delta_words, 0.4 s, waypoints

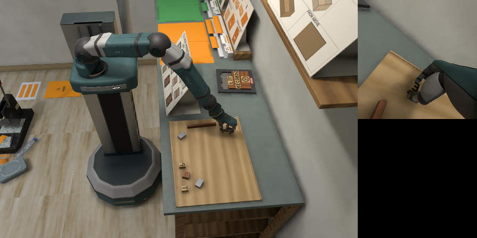R 255 1142 858, -1 100 -3, 98 0 -20, 15, tips 15 25 125, 16 66 125, 6 44 66. Base. Camera 1172, 0 77 63, 100 0 0

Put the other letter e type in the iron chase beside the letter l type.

R left 10 up 40 near 10 tipaway 6 cw 10 tipright 2 close 15t500505499i500494499m500500500 B500500500
